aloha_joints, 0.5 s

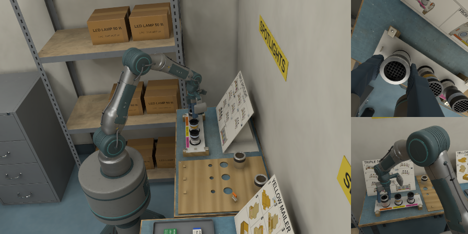R joints -34 28 103 0 50 -158, 471 300 91, -1 -1 -100, 21 -98 0, 60. Torso joints 101. Base. Camera 389 -1159 1183, -2 80 -60, 99 -5 -10
[-0.596, 0.491, 1.799, 0.002, 0.864, -2.756, 0.66, 0.101, 0.000, 0.000, 0.000]

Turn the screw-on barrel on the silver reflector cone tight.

[-0.613, 0.466, 1.843, 0.006, 0.843, -2.213, 0.59, 0.101, 0.000, 0.000, 0.000]
